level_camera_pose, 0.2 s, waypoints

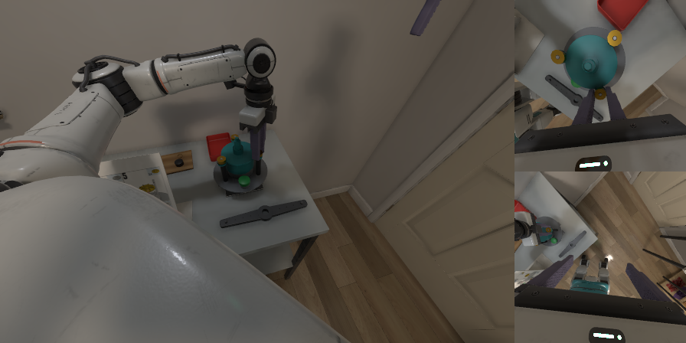R 237 28 206, 0 100 0, 82 0 -57, 128. L 3 366 411, 0 100 0, 40 0 92, 27. Base. Head 35 48. Camera 1363, 0 74 67, 100 0 0
R559507302500600500582500443128 L501592353500600500540500592027 B500500500 E500500

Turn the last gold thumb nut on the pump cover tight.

L501592353500600500572500570014
